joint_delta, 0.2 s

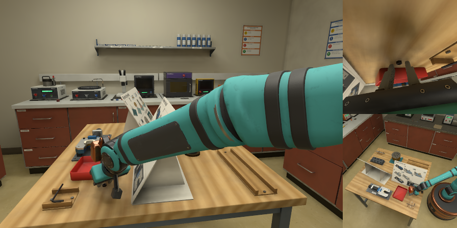R joints -36 -3 119 -13 21 17, 620 387 867, 59 34 -73, -49 87 0, 27. Base. Camera -50 259 1262, 96 -15 -23, -16 -99 0

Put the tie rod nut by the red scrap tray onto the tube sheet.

R500500499500502500473
